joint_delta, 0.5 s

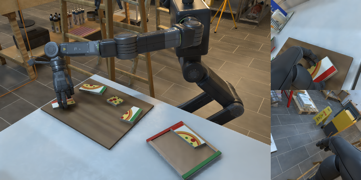R joints 130 7 -79 89 -93 101 -99, 432 63 320, 0 0 -100, 100 0 0, 96, tips 15 -12 123, 21 106 124, 4 106 125, -13 107 122, -28 104 102. L joints 97 30 -102 36 66 -101 116, 614 460 25, 0 0 -100, 36 -93 0, 46, tips 15 -16 124, 24 -77 125, 6 -77 125, -10 -40 61, -21 -40 55. Torso joints 230. Base. Camera 287 1264 654, 1 -82 -57, -100 -1 0

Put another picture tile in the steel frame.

R500499500500500500501500 L579628480700529435555485t501484498i499509499m500509498r500499496l500499497 B500500500
